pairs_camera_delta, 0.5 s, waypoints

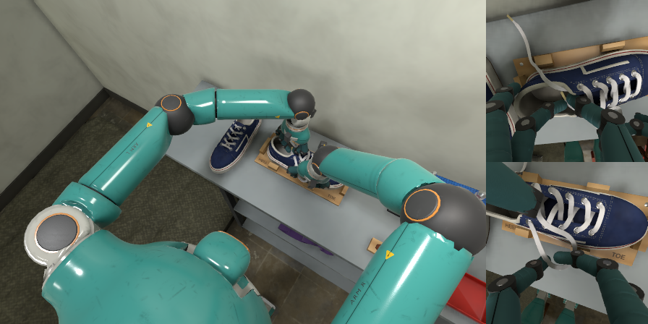R 189 48 873, -1 21 98, 96 27 -5, 29, tips 0 -32 146, 12 -8 133, -12 37 146. L 157 -43 912, 9 41 91, 71 62 -35, 30, tips 0 8 145, 12 -73 147, -12 -7 146. Base. Camera 1693, -10 -42 -90

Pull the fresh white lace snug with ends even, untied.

R: position x=-6 y=-6 z=-17 rotation rx=+0.3 ry=+0.1 rz=-0.5 grip=+1 thumb thumb_x=+0 thumb_y=-1 thumb_z=+0 index index_x=+0 index_y=+0 index_z=+0 middle middle_x=+0 middle_y=+1 middle_z=+0 | L: position x=+0 y=+1 z=-1 grip=-1 thumb thumb_x=+0 thumb_y=+0 thumb_z=-1 index index_x=+0 index_y=+0 index_z=+0 middle middle_x=+0 middle_y=+0 middle_z=-1 | base forward=+0 left=+0 turn_left=+0.0
